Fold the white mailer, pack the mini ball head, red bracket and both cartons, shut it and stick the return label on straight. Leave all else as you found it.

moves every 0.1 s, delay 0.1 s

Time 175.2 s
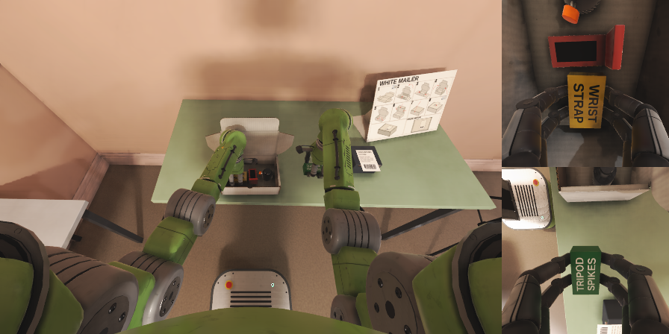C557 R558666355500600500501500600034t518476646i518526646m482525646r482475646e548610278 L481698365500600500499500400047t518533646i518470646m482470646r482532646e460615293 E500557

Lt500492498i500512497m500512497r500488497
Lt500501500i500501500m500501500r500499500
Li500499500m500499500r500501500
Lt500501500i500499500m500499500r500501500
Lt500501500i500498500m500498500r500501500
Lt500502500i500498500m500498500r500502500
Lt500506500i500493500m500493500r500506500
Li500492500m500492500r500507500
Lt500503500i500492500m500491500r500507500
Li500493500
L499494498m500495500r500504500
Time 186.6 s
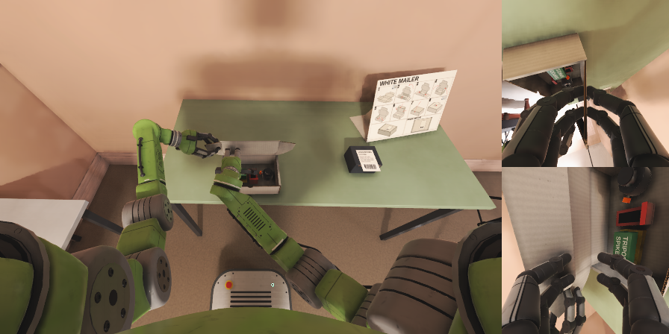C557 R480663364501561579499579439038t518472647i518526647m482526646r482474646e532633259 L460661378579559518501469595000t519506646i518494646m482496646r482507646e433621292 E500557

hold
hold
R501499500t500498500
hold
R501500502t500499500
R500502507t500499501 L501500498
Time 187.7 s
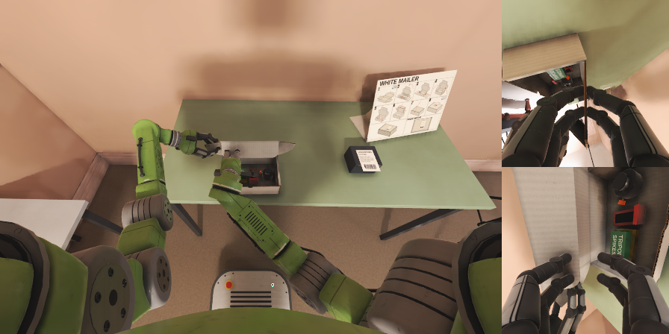C557 R480655356501563578499578437039t518472647i518526647m482526646r482474646e534632255 L460661378579558518501469595000t518506646i518494646m482496646r482507646e432621293 E500557

R530463479493499501500t500501500
R547468488492497504500t500502499
R556471505490493510500
R559472522489490516500
R559472532488488519500
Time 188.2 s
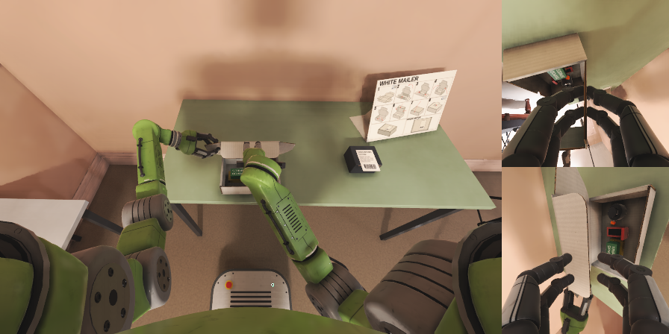C557 R502639355484573566496566425037t518473646i518526647m482526646r482474646e542628251 L460661378579558518501468595000t518506646i518494646m482496646r482507646e432621293 E500557

R558474534488487521500
R560477531488487521500
R560490526487487521500
R555514521487487521500
R546537518488487521500
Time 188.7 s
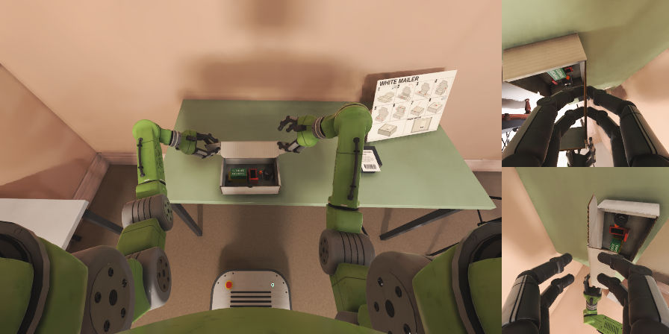C557 R532634369443572540494545411037t518473646i518526647m482526646r482474646e551617274 L460661378579558518501468595000t518506646i518494646m482496646r482507646e432621292 E500557

R538550517488488521500
R532549516489489518500
R519531509493494511500
R506511502
L500501498500500500500
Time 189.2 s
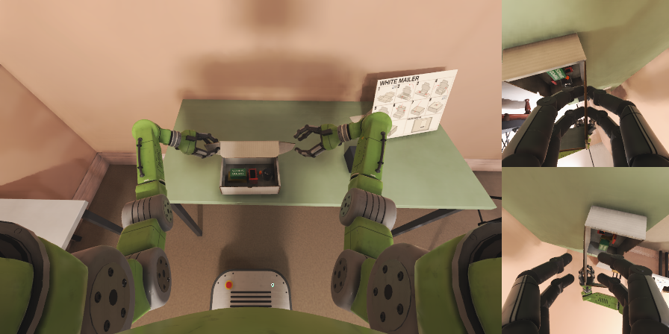C557 R545652374421558520499531405037t518473646i518526647m482526646r482474646e564613290 L459661377579559518501469595000t518506646i518494646m482496646r482507646e431621291 E500557

hold
R498500499500500500500
hold
R495503501t500504500i500495500m500495500r500504500 Lt500474483i500540469m500540469r500461472
R487508501501500500500 Lt500478486i500536474m500536474r500465477
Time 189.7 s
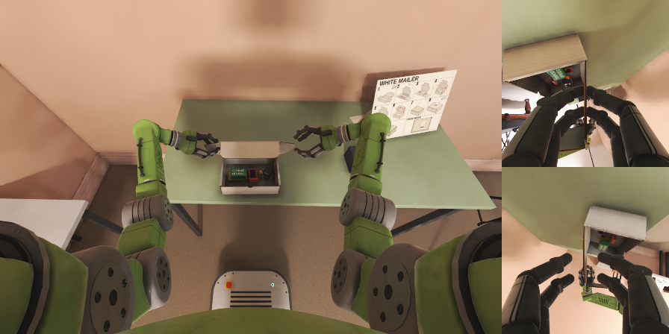C557 R543653375421558520499531405033t518475646i518525647m482524646r482475646e563614291 L460661378579559518501469595000t518506646i518494646m482495646r482507646e432621292 E500557

R481512502t500504500i500495500r500504500 Lt500480489i500533478m500533478r500468481
R479514503t500504500i500495500m500495500r500504500 Lt500482490i500530480m500530480r500471483
R480513504501500500500t500504500i500495500m500496500r500504500 Lt500483491i500528482m500528482r500472484
R481514503t500504500i500495500m500496500r500504500 Lt500484491i500527483m500527483r500474485
R485511502t500504500i500495500m500495500r500504500 Lt500485492i500526484m500526484r500475486
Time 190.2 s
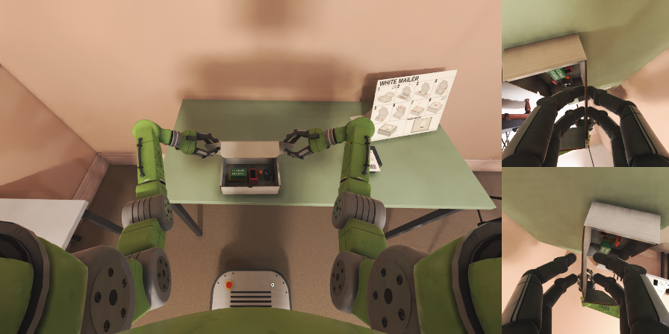C557 R534659377421558520499532405021t518481646i518518647m482518646r482481646e560618291 L460661378579558518501469595000t518507646i518494646m482496646r482508647e432621292 E500557

Rt500504500i500495500r500504500 Li500525485m500525485r500475487
R498500500t500504500i500495500m500495500r500504500 Lm500524486r500475487
Rt500504500i500495500m500495500r500504500 Lt500485493i500524486r500476487
Rt500504500i500495500m500495500r500504500
Rt500504500i500495500m500495500r500504500 Lt500486493
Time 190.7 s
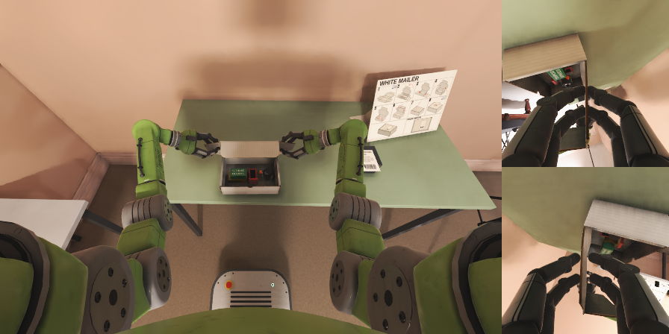C557 R532661377421558521499532405008t518487646i518511647m482512647r482486646e559618291 L460661378579558518501468595000t518507646i518494646m482496647r482508647e432621292 E500557

Rt500504500i500495500m500495500r500504500 Lm500523487r500476488
Rt500504500i500495500m500495500r500504500
R500499498498505501500t500504500i500496500m500495500r500505500 L501501498498494499500
R499499498495516504500t500502499i500495498m500497499r500504499 L501501498495484496500
R498499497492524506500t500508496i500487493m500489494r500512494 L502501497492476494500
